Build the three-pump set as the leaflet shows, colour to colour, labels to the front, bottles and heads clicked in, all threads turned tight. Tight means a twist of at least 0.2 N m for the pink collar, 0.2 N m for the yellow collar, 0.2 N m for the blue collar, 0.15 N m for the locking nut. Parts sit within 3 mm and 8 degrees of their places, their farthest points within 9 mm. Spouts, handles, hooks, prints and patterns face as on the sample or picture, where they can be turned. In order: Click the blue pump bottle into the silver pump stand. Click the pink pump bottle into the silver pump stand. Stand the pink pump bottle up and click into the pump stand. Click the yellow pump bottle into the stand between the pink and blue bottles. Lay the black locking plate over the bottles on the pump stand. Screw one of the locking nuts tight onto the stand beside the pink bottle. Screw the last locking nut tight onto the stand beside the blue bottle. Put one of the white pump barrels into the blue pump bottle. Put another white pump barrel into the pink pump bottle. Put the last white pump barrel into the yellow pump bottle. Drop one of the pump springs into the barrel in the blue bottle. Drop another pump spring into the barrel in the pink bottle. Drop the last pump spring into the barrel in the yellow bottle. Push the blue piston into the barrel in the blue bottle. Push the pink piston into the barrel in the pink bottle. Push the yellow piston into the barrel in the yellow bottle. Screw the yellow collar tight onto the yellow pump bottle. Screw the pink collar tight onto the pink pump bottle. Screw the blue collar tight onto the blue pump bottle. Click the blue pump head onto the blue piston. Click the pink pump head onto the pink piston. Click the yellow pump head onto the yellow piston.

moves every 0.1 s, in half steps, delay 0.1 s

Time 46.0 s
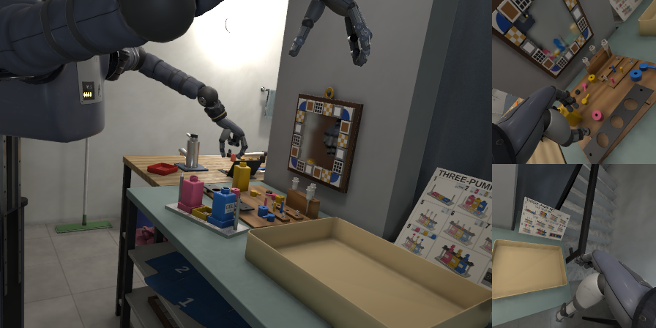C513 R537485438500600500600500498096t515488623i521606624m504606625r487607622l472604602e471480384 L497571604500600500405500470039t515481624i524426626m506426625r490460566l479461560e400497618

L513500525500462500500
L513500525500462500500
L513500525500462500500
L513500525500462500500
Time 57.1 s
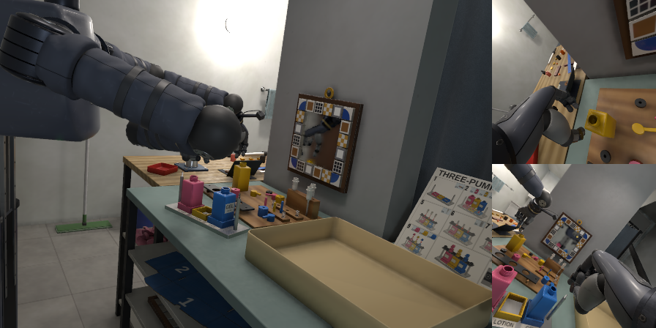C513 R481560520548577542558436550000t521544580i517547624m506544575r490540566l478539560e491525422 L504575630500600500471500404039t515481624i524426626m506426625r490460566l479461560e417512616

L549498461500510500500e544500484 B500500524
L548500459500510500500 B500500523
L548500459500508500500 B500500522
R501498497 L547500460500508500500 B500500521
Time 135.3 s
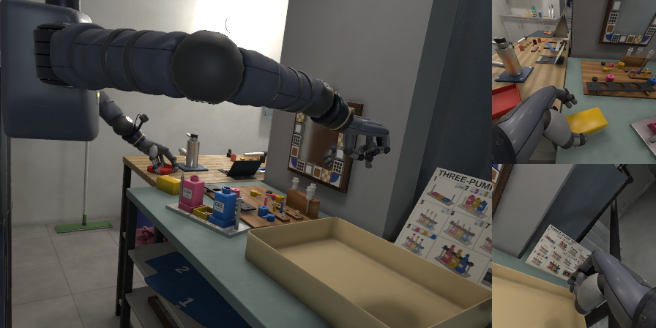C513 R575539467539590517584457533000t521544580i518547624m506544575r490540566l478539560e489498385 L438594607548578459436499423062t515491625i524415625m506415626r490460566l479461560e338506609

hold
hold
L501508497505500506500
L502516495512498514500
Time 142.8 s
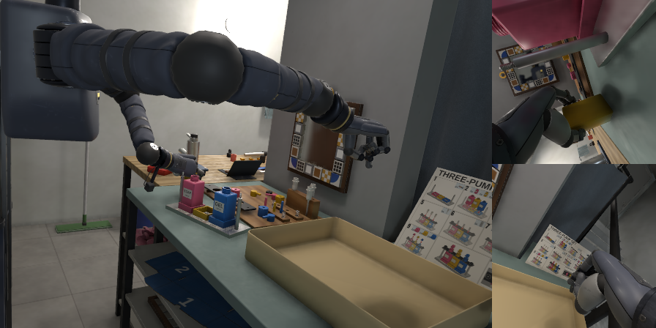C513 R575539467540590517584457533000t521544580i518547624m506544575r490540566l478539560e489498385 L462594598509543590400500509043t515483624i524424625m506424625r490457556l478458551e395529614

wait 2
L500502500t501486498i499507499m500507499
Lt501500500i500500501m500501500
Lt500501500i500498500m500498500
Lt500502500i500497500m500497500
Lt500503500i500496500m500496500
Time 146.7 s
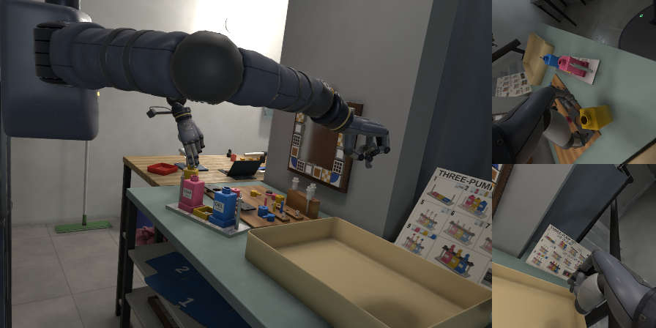C513 R575539467539590517584457533000t521544580i518547624m506544575r490540566l478539560e489498385 L461578598523592531462479590063t515493624i524415625m506415625r490460566l478461559e371500620

L502492504483528520500
L503494505484526517500
L502498508484526517500
L502500508485528519500
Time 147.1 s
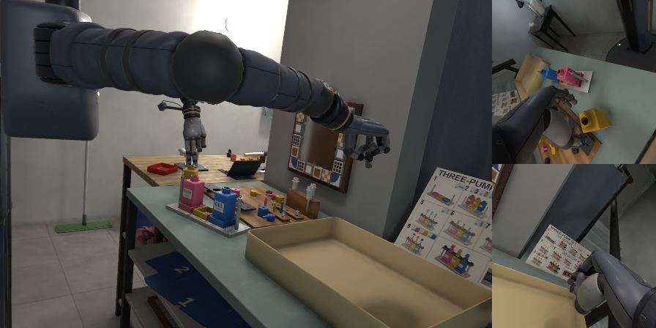C513 R575539467540590517584457533000t521544580i518547624m506544575r490540566l478539560e489498385 L461576598514598515484487598063t515493624i524415625m506415625r490460566l478461559e379499621

L504502507485528519500
L504506507484524517500e558502494
L503508510488520515500
L502510508494514510500
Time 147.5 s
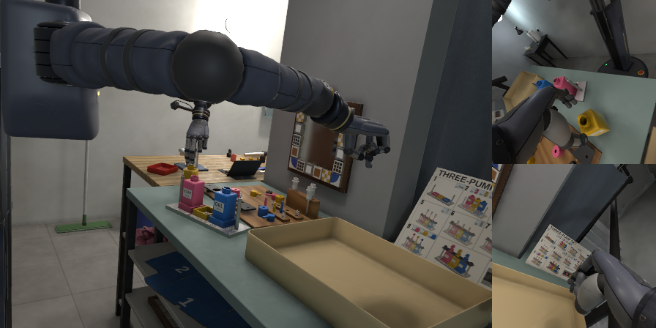C513 R575538467540590517584457533000t521544580i518547624m506544575r490540566l478539560e489498385 L462577599503600502504498600063t515493624i524415625m506415625r490460566l478461559e391500620

hold
L498502501
hold
hold
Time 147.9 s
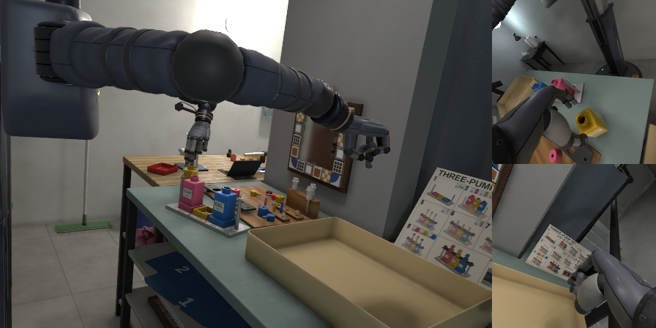C513 R575539467539590517584457533000t521544580i518547624m506544575r490540566l478539560e489498385 L462578600500600500509500600063t515493624i524415625m506415625r490460566l478461559e396501619

hold
hold
L500516500
L500534500500498500500
L500546500
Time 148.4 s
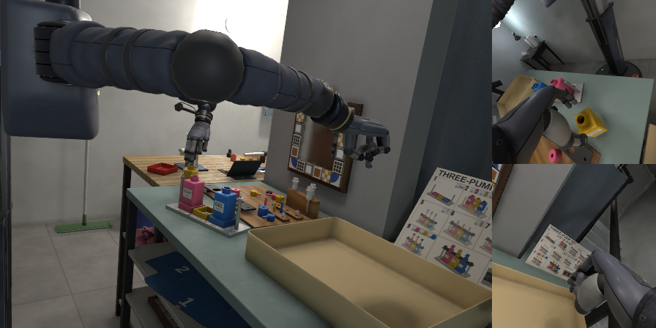C513 R575539467539590517584457533000t521544580i518547624m506544575r490540566l478539560e489498385 L462580600500600500508500600063t515493624i524415625m506415625r490460566l478461559e396501619

L500544500
L500538500
L500528500
L499514498
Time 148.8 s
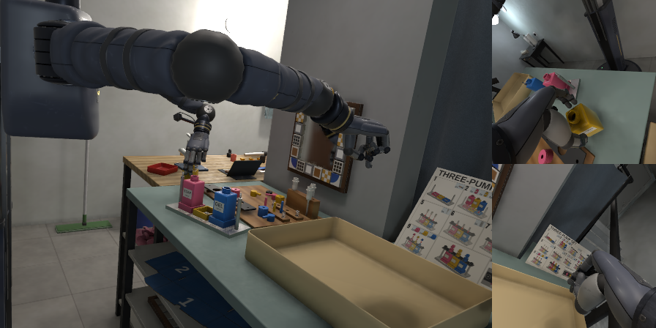C513 R575539467539590517584457533000t521544580i518547624m506544575r490540566l478539560e489498385 L462589600500600500507500600063t515493624i524415625m506415625r490460566l478461559e398506618

hold
hold
hold
Lt500492500i500508500m501508500
Lt500488500i500512500m501512500
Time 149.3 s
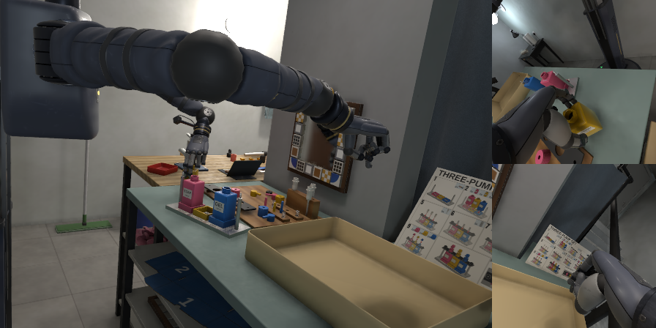C513 R575539467540590517584457533000t521544580i518547624m506544575r490540566l478539560e489498385 L462591600500600500508500600062t515492624i524415625m506415625r490460566l478461559e399507618

Lt500489500i500511500m500511500
Lt500497500i500505500
Lt500494499m500503499
Lt501479496i499508498m500508497r500500497l501500498
Lt503466491i498515497m499514495
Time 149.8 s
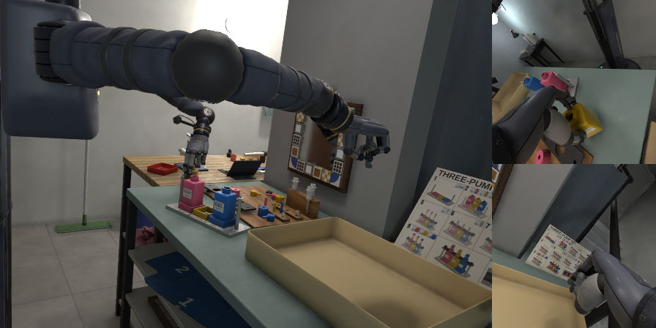C513 R575539467540590517584457533000t521544580i518547624m506544575r490540566l478539560e489498385 L462591600500600500508500600046t515486625i524425626m506425626r490460566l478461559e399507618

L500500500t503465490i498517496m499516494r500500497l501499497
Lt503464489i498519495m499519494r500500497
Lr500500497l500500498
L500490500t503466490i499519496r500500497l500500498
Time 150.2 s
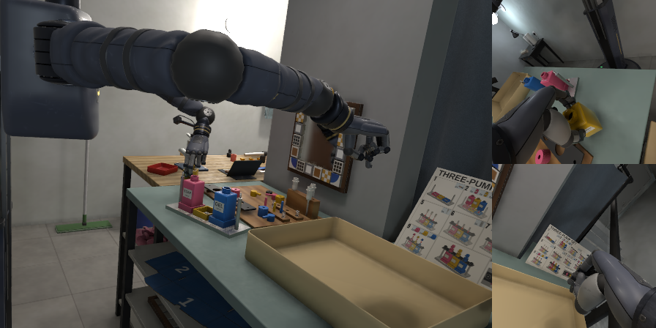C513 R575539467539590517584457533000t521544580i518547624m506544575r490540566l478539560e489498385 L462591600500600500508500600043t515483624i523425625m506425625r490460562l479460556e399507618

L500476500t502468491i499517496m500517495r500500497l500500498e495486503
L500456500500492500500t502471493i499515497m500515496l500499498e485474506
L501436497500480500500t502474494i499514497m500513496r500499497l500499498
L503432492500472500500t501476495i499513498m500513497l500499498
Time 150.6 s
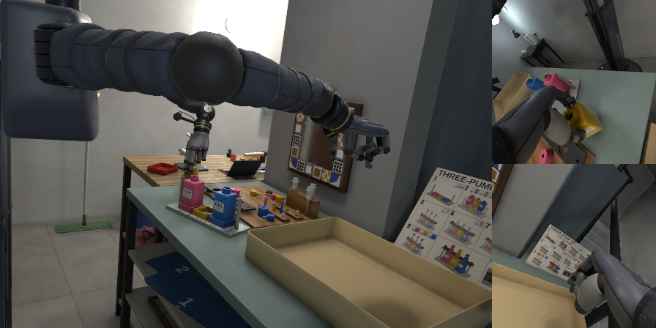C513 R575539467540590517584457534000t521544580i518547624m506544575r490540566l478539560e489499385 L462588600500600500507500600043t515483624i523425625m506425625r490460559l479460554e397504619

L502442487498466501500t501478495i499512498m500512497l500499498
L505452484498464501500t501479496i499511498m499511497r500499499
L509458479500462500500m499511497
L510464477500462500500t501477496i499512498m499512497r500498499
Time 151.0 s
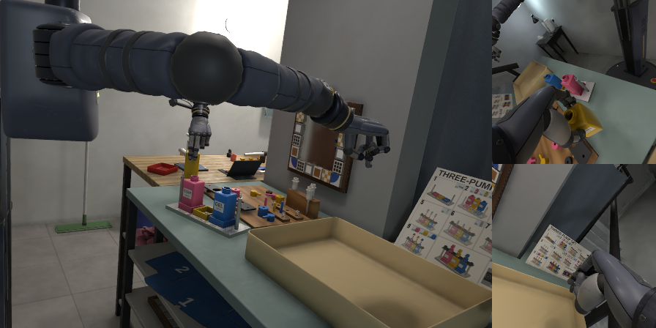C513 R575538467540590517584457533000t521544580i518547624m506544575r490540566l478539560e489499385 L463573598500600500481500598044t515484624i524425625m507425626r490459557l478458551e388499620

L510466472500462500500t502474494i499513497m500513496e469482501
L511468469500462500500t502473494
L512470467500462500500m500513496
L512474467500462500500t502472493i499513497
